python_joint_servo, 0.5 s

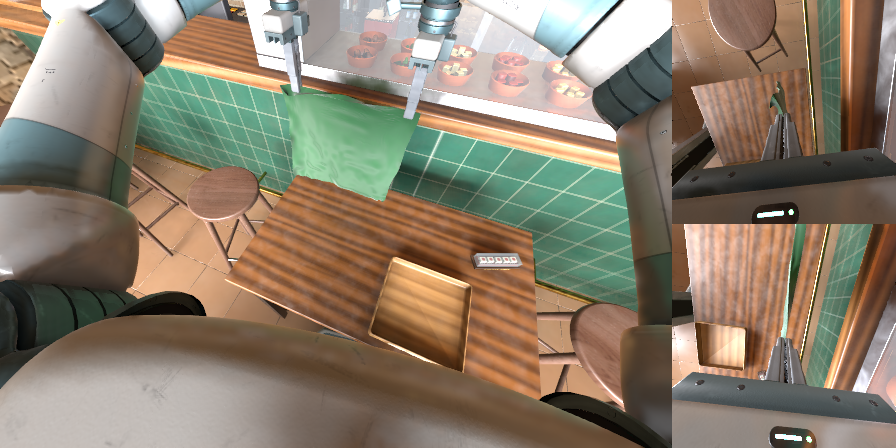R joints 98 14 -82 72 -86 101 -21, 693 -43 1213, 0 0 -100, 98 -17 0, 2. L joints 101 31 -89 64 95 -99 -66, 749 275 1213, 0 0 -100, 98 -17 0, 2. Torso joints 832. Base. Camera 125 16 1542, 52 12 -85, 23 -97 0
right.servo_j([1.704, 0.241, -1.439, 1.257, -1.498, 1.763, -0.364])
right.gripper.move(0.002)
left.servo_j([1.754, 0.541, -1.559, 1.118, 1.667, -1.729, -1.159])
left.gripper.move(0.002)
torso.move(0.832)
base.move(0.000, 0.000, 0.000)

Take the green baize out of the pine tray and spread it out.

right.servo_j([1.705, 0.240, -1.440, 1.256, -1.499, 1.765, -0.365])
right.gripper.move(0.000)
left.servo_j([1.755, 0.542, -1.559, 1.122, 1.665, -1.730, -1.156])
left.gripper.move(0.005)
